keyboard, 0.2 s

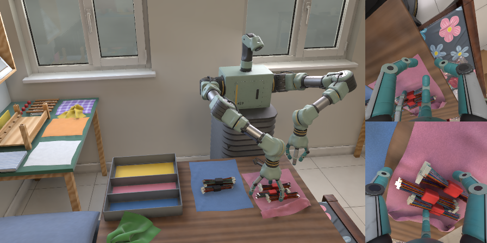R 378 954 1111, 0 100 0, 99 0 13, 129, tips 0 -81 147, 58 33 147, -61 35 146. L 550 904 1284, 0 100 0, 99 0 11, 40, tips 0 28 147, 24 -14 147, -24 -14 147. Base. Camera 973, -1 47 88, 100 2 0

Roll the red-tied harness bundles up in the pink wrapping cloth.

R> x6 index -2 -1 0 middle 6 -3 1
